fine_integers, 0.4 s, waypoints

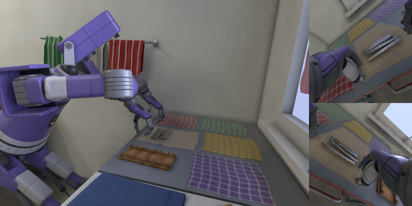R 447 71 821, 0 0 -100, 99 -16 0, 32, tips 15 23 124, 21 70 125, 4 70 125, -12 71 121. L 480 271 820, 0 0 -100, -99 16 0, 31, tips 15 -24 124, 21 -70 126, 4 -71 125, -13 -71 121. Base. Camera 593 -818 1157, -11 97 -21, 99 12 6
44721,7138,82059,23864,20408,-63,3190,1493,2336,12439,2136,7044,12486,409,7009,12512,-1221,7112,12131,48004,27094,82014,20344,-23937,-67,3146,1505,-2399,12398,2095,-7022,12562,399,-7069,12532,-1274,-7087,12129,0,0,0

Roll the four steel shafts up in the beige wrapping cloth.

44730,7225,80342,23859,20415,-36,3184,1512,2370,12440,2140,7050,12484,412,6998,12508,-1218,7119,12128,48003,27093,80296,20355,-23949,-57,3187,1517,-2359,12403,2096,-6985,12500,401,-7025,12498,-1277,-7081,12132,-4,1,0
